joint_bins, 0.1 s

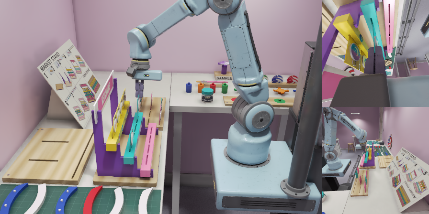R joints -18 13 -35 116 8 69 38, 455 -36 1018, 3 26 -97, -100 -1 -4, 1. Torso joints 466. Base. Camera 308 1057 1498, 6 -90 -44, -100 -6 0

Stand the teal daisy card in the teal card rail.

119 127 132 129 129 123 142 0 128 128 128 128
